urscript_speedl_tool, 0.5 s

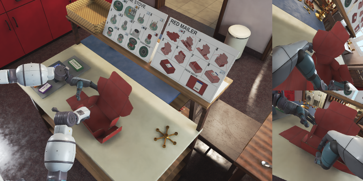R -333 1255 830, -15 98 16, 70 -1 72, 0, tips 25 47 132, 28 67 133, 9 55 79. L -294 1216 986, 45 29 -84, -76 -37 -54, 119, tips 21 25 145, 30 -143 146, 6 -142 147. Base. Camera 1302, 0 76 65, 100 0 0

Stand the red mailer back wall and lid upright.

speedl(in_tool([0.001, 0.012, 0.000, 0.00, -0.01, 0.01]), a=5) # right
rq_move(255) # right
set_thumb([0.000, 0.000, 0.000]) # right
set_index([0.000, 0.000, 0.000]) # right
set_middle([0.000, 0.000, 0.000]) # right
speedl(in_tool([-0.082, 0.073, 0.042, -0.07, -0.06, 0.54]), a=5) # left
rq_move(0) # left
set_thumb([0.000, 0.000, 0.000]) # left
set_index([0.002, 0.001, 0.001]) # left
set_middle([0.000, 0.000, 0.000]) # left
set_base([0.000, 0.000, 0.000])
